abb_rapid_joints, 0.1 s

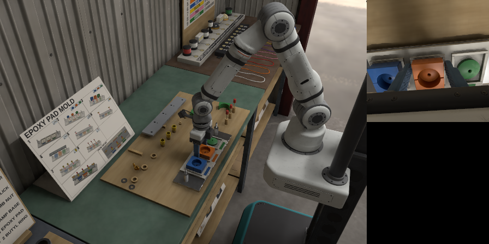R joints -28 24 126 0 31 31, 428 194 58, -1 0 -100, -6 -100 0, 62. Torso joints 512. Base. Camera 96 1122 986, 31 -71 -63, -92 -40 0
MoveAbsJ [-27.8,24.1,125.6,0.0,30.6,31.3], vmax, fine, tool0;
g_MoveTo 62.4;
Set_torso [511.8];
Set_base [0.0,0.0,0.0];

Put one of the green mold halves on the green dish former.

MoveAbsJ [-27.3,22.5,125.4,0.0,32.5,30.8], vmax, fine, tool0;
Set_base [0.1,0.0,0.0];
